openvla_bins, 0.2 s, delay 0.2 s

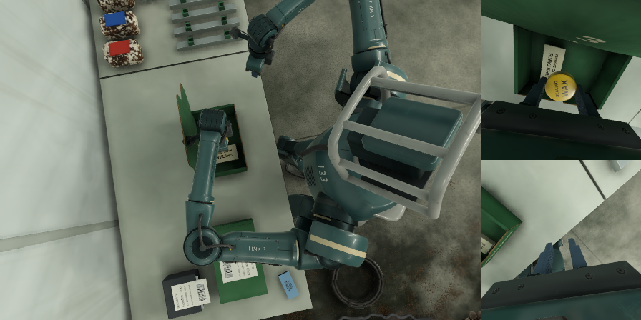R 55 -307 913, 0 14 99, 32 -94 14, 30. L -69 -65 892, 0 15 99, -20 -97 15, 55. Base. Camera 1822, 0 -14 -99

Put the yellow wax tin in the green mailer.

128 128 128 128 128 128 70 126 122 129 128 127 128 121 128 128 128
